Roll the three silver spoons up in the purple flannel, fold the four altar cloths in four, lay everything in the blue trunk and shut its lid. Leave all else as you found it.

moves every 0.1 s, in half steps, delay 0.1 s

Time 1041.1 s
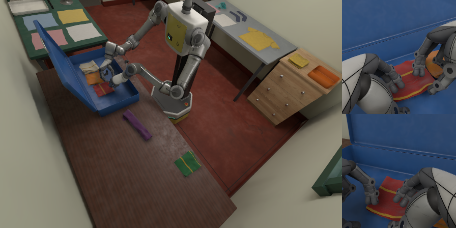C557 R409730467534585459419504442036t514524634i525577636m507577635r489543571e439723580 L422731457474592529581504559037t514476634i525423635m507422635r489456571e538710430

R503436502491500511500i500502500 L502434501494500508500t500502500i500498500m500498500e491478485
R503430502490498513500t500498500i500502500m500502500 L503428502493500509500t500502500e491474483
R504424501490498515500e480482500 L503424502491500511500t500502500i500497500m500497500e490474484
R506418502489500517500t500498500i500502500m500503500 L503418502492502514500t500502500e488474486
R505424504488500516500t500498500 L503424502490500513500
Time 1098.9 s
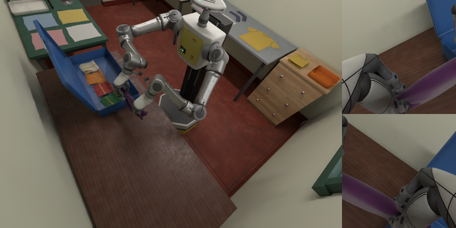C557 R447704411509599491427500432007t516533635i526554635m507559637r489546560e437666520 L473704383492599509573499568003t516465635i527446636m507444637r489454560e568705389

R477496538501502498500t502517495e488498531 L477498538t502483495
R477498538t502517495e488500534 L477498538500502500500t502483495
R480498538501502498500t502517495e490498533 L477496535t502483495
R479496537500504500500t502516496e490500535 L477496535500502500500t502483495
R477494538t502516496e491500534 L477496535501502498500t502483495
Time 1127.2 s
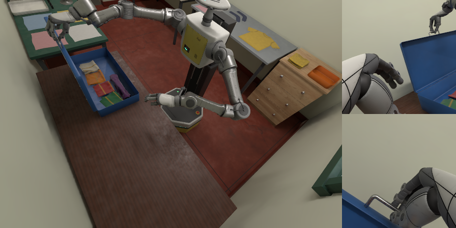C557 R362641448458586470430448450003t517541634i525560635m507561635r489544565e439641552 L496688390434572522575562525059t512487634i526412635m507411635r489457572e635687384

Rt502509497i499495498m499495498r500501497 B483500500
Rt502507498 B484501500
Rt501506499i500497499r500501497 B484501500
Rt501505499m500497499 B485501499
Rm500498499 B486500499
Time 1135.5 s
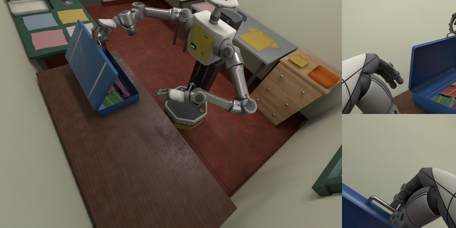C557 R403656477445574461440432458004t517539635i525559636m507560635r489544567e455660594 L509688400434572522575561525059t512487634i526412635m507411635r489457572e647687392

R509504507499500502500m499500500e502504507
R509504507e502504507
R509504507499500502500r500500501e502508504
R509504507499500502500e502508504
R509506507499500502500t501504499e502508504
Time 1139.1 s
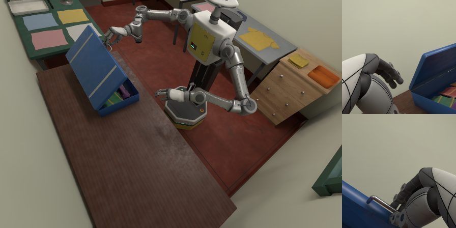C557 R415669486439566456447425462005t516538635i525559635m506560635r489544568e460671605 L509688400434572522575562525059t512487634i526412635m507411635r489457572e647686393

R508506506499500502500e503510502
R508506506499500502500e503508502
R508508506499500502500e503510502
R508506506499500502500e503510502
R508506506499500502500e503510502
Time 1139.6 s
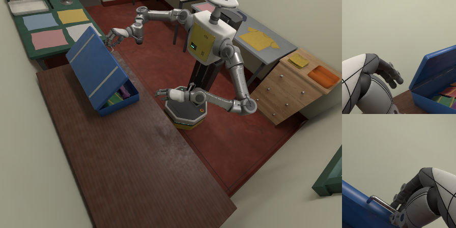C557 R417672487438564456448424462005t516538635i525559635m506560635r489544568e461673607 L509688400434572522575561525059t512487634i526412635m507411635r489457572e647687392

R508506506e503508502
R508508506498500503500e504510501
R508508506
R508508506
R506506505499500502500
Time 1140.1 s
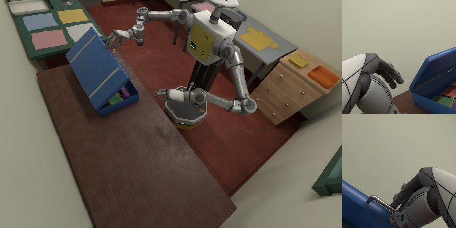C557 R418674489437563455449422463005t516538635i525559635m506560635r489544568e463675608 L509688400434572522575562525059t512487634i526412635m507411635r489457572e647686393

R506506505
R506506505500500503500
R508508506t500503500i500501500r500499503
R508508506499500502500
R505504504t501504499
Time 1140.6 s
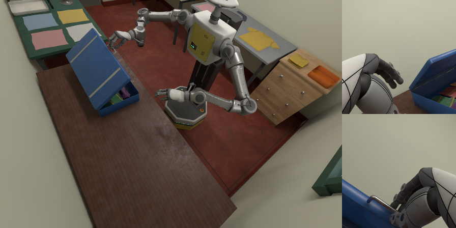C557 R420677490436562455450421464006t516537636i525560635m506560635r489543571e464678610 L509688400434572522575561525059t512487634i526412635m507411635r489457572e647686393

R502500501t501506498
Rt501507498
R502498501t501507498
Rt501507498
Rt501508498
R502496501
Rt502509498
R503498502
R505502504499500502500
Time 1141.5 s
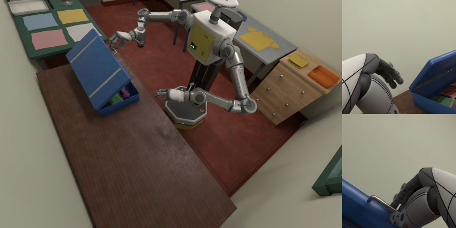C557 R420677490436561454450421464004t517540635i525560635m506560635r489543571e464678610 L509688400434572522575561525059t512487634i526412635m507411635r489457572e647686393

R506506505m501500500
R509508505499500502500t501507498
R509506505498500503500
R509506505
R509506505499500502500
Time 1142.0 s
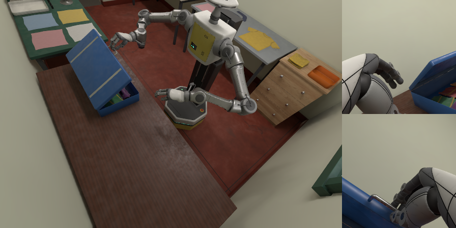C557 R421679491435560454452420465003t517541635i525560635m507560635r489543571e466681611 L509688400434572522575561525059t512487634i526412635m507411635r489457572e647686393

R509508505499500502500
R508508506
R508506506499500502500m499500500
R509506505499500502500
R509506505498500503500
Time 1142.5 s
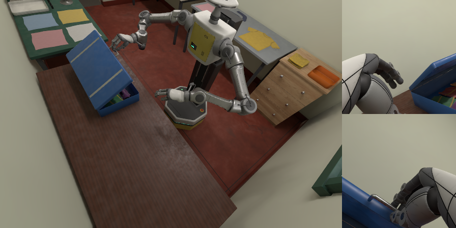C557 R423682492434558453452419466003t517541635i525560636m507561636r489543571e467684612 L509688400434572522575561525059t512487634i526412635m507411635r489457572e647686393

R508508506
R506508505499500502500
R508506503
R508506503499500502500
R506508505
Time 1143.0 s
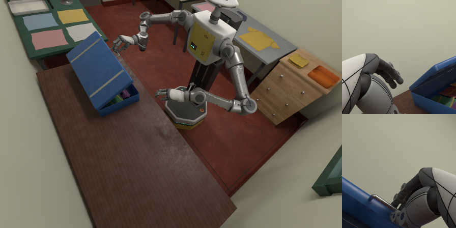C557 R424685492433557452454418467003t517541635i525560636m506561636r489543571e469686613 L509688400434572522575561525059t512487634i526412635m507411635r489457572e647686393

R508508506499500502500
R508506506e503504500
R508506503499500502500e502504501
R508506503498500503500m501499500e503506500
R506508505
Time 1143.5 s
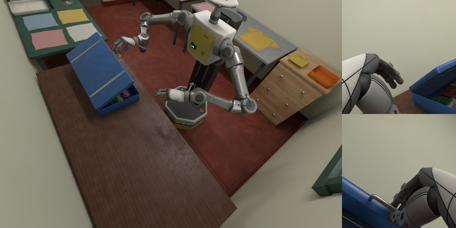C557 R425688493432555452455417468003t517541635i525560636m506561636r489543571e470688614 L509688400434572522575561525059t512487634i526412635m507411635r489457572e647686393

R506508505
R508508503499500502500t501506498
R508508503t501506497m499500499
R506508505499500502500
R506506505499500502500
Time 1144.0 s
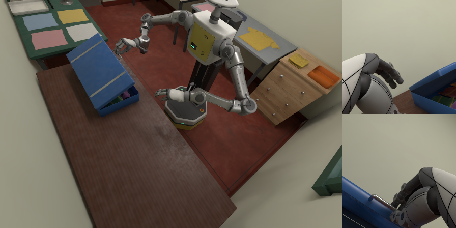C557 R426691494431554451456416469003t517541634i525560635m507560635r489543571e472690615 L509688400434572522575561525059t512487634i526412635m507411635r489457572e647686393

R509506505
R509506505499500502500
R506508505499500502500
R506508505t501506499
R508508503499500502500
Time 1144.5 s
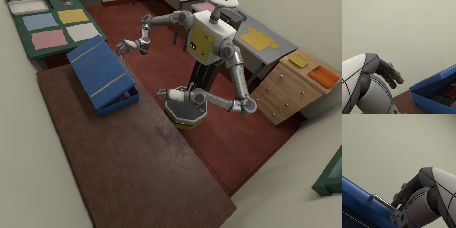C557 R427693495431552451457415470003t517541634i525560635m506561635r489543571e473693615 L509688400434572522575561525059t512487634i526412635m507411635r489457572e647686393

R508508503
R506508505499500502500
R506508505499500502500
R505506504t501507498
R505508504499500502500
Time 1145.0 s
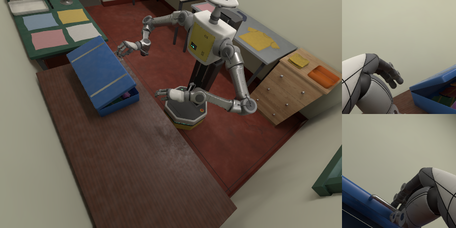C557 R428696495430551450458414471004t517540634i525560635m506561635r489543571e475695616 L509688400434572522575561525059t512487634i526412635m507411635r489457572e647686393

R506508505
R506508505499500502500
R505508504498500503500e501502498
R506508502e500502500
R505508504e503506500
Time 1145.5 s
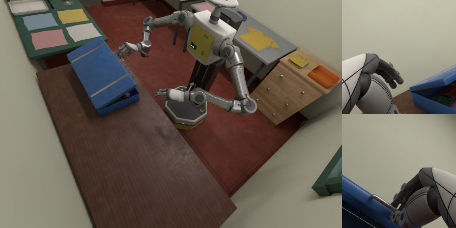C557 R429699496429549450460413472003t517541634i525560635m506561635r489543571e476697617 L509688400434572522575561525059t512487634i526412635m507411635r489457572e647686393

R505508504499500502500e504508501
R505508504
R506508502499500502500
R505508504499500502500
R505508504
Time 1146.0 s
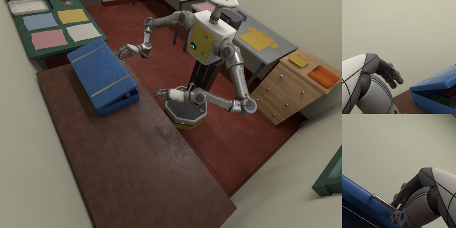C557 R430702496428548449461412472003t517541634i525560635m506561635r489543571e478699617 L509688400434572522575561525059t512487634i526412635m507411635r489457572e647686393

R505508504499500502500
R505508504
R505508504499500502500
R505508504499500502500
R505508504499500502500
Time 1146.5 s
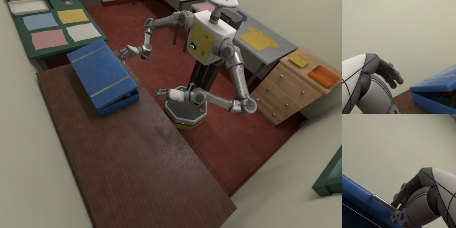C557 R430705497428546449462411473003t517541634i525560635m506561635r489543571e479701617 L509688400434572522575561525059t512487634i526412635m507411635r489457572e647686393

R506508502499500502500
R506508502499500502500
R505506504
hold
hold
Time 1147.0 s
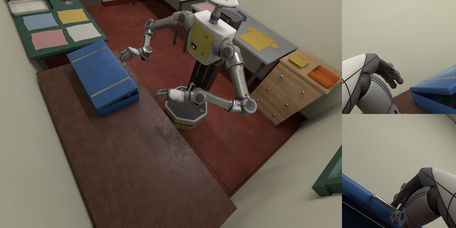C557 R431708497427545448463411474003t517541634i525560635m506561635r489543571e480702617 L509688400434572522575561525059t512487634i526412635m507411635r489457572e647686393

hold
R503498502499500502500
R503504502
R506508502500500503500
R506508502
R505508504499500502500
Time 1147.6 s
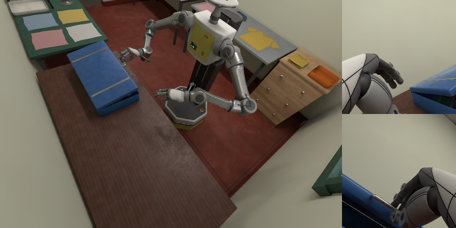C557 R431710498427544448464410474003t517541634i525560635m506561635r489543571e481703617 L509688400434572522575561525059t512487634i526412635m507411635r489457572e647686393

R505508504
R505510504498500503500
R506508502t501507498
R505508504
R505508504499500502500
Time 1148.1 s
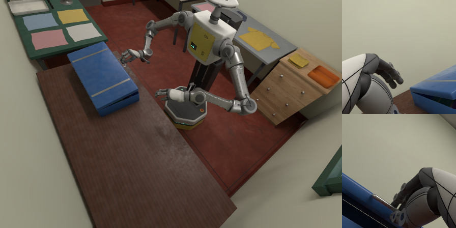C557 R432713498426542448466409475003t517541634i525560635m506561635r489543571e483705617 L509688400434572522575561525059t512487634i526412635m507411635r489457572e647686393

R505508504
R503508502499500502500e497500498
R503508502m501499500
R505508504499500502500
R505506504
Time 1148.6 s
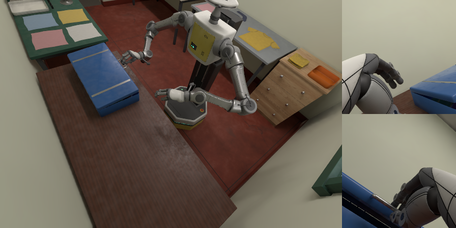C557 R432716498425541447467409476003t517541634i525560635m507561635r489543571e483706617 L509688400434572522575561525059t512487634i526412635m507411635r489457572e647686393

R503506502499500502500
R503506502m499500500
R503506502499500502500
R504504501
R503504502499500502500
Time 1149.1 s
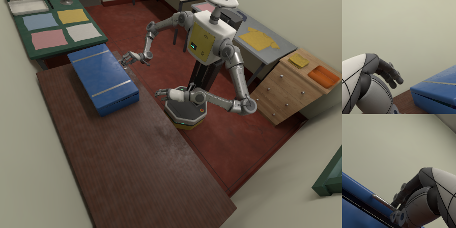C557 R432718498425539447468408477003t517541634i525560635m506561635r489543571e484707617 L509688400434572522575561525059t512487634i526412635m507411635r489457572e647686393

R503504502
R503504502
R503504502499500502500
R503504502
R503502502
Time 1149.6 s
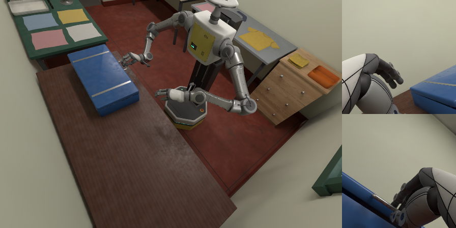C557 R432720498424538447469408478003t517541634i525560635m506561635r489543571e484708616 L509688400434572522575561525059t512487634i526412635m507411635r489457572e647686393

R503502502
R503502502
R503502502499500502500
R503502502
hold
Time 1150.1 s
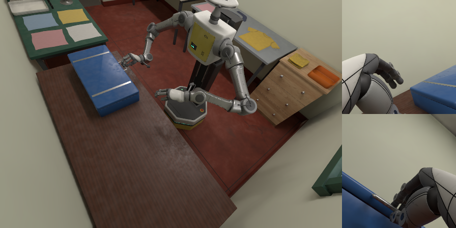C557 R432722499424537447470407478003t517541634i525560635m506561635r489543571e485709616 L509688400434572522575561525059t512487634i526412635m507411635r489457572e647686393

R503500502
hold
Rm501499500
Rt501506499
Rt501505499
hold
R503498500m499498499
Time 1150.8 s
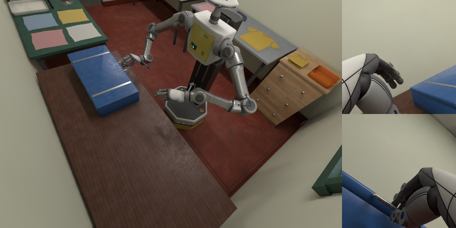C557 R432722499424537447470407478002t517542634i526561636m507561636r489543571e485709616 L509688400434572522575561525059t512487634i526412635m507411635r489457572e647686393

R503500500
R502502501t501504498i500498499
R503502502m500498499
R503502502t500502499m500497499
R503502502
R503502502t500501500
Rt500501500i499497499
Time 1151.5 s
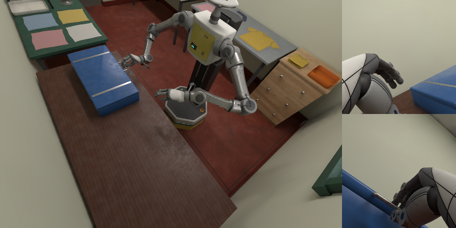C557 R432723499424537447470407479002t517543634i526562636m507562636r489543571e485710616 L509688400434572522575561525059t512487634i526412635m507411635r489457572e647686393

Rt500499500i499496499m500496498
hold
Rt499497500i499497499m500497498
Rt499493500i499501499m500501498
R503500502t499496501i499499499m499499498
R505498504t499495500i500502499m499502498
R505494504t499494501i500506500m499506499
R505496504t499492500i500510500m500509499
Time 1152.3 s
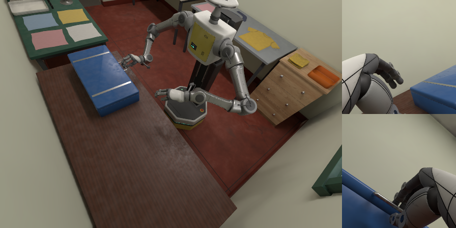C557 R433723499424537447469407478011t516537634i525564635m506565634r489543571e485709616 L509688399434572522575561525059t512487634i526412635m507411635r489457572e647687393

Rm500508500
R502498501i500503500m501503501
hold
Rm500499501
hold
R500498500
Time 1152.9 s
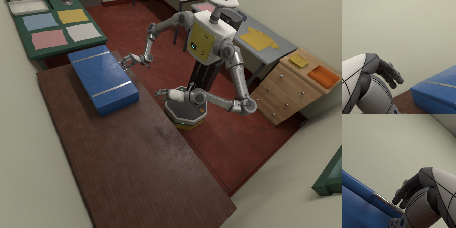C557 R433723499424537447470407478026t515530634i525572635m507572635r489543571e485709616 L509688400434572522575561525059t512487634i526412635m507411635r489457572e647686393

hold
hold
hold
R508496506t500499500i500501500m500501500
R515494510t500498500i500502500m500502500
R519492512t500497500i500503500m500503500
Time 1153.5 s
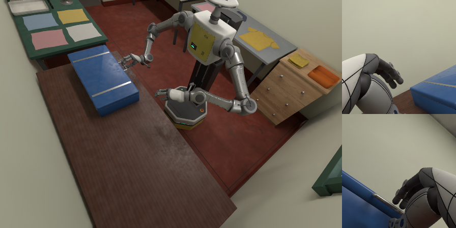C557 R434722499424537447469407478028t515529634i525573635m507573635r489543571e486709617 L509688400434572522575561525059t512487634i526412635m507411635r489457572e647686393

R517490514t500498500i500502500m500502500
R517488514t500498500i500502500m500502500e500490513
R516486515
R519480515t499497500i500503500m500504500
R520478516501500498500t500498500i500502500m500502500
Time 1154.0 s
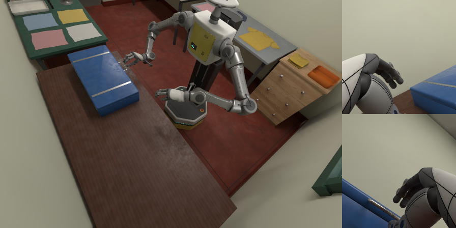C557 R439719503424538447469407478034t514526634i525576635m507576635r489543571e487707621 L509688400434572522575561525059t512487634i526412635m507411635r489457572e647686393

R520470516502498497500t499496500i500504500m500504500
R518464516504498495500t500498500i500501500m500501500
R514458514505500494500t499496500i500504500m500504500
R511456509505500494500t500499500i500501500m500501500e489474511
R505454504505500494500t499496500i500504500m500504500
